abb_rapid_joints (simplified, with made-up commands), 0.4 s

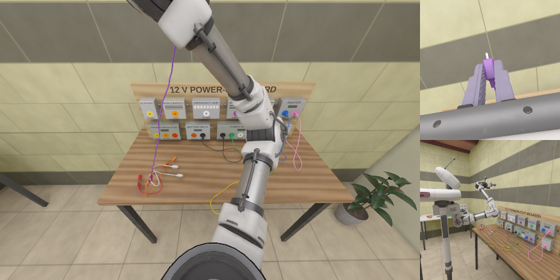R joints 24 98 -27 116 27 -103 41, 698 98 1495, 99 7 8, 7 -100 -1, 13. Torso joints 633. Base. Camera 254 5 1434, 76 4 -65, 6 -100 0
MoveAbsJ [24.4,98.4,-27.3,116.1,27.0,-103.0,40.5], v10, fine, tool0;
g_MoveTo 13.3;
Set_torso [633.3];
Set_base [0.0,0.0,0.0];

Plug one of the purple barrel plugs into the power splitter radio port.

MoveAbsJ [33.7,86.3,-21.2,122.8,32.0,-98.0,33.7], v300, fine, tool0;
g_MoveTo 0.3;
